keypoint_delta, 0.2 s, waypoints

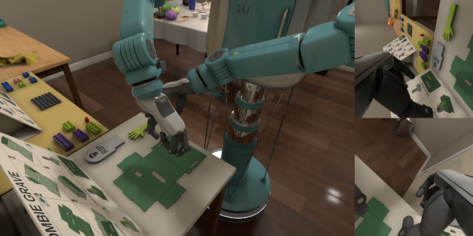R -35 374 357, -19 98 3, 73 16 -67, 28, tips 16 17 107, 16 77 107, 6 44 74. L -57 378 468, -48 68 -55, 75 0 -66, 44, tips 15 -7 125, 15 -87 125, 6 -44 74. Base. Camera 1337, -1 62 78, 100 1 0

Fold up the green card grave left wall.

R500520500t500500500i500500500m500500500 L500520500503500497497500503t500500500i500500500m500500501 B500500500
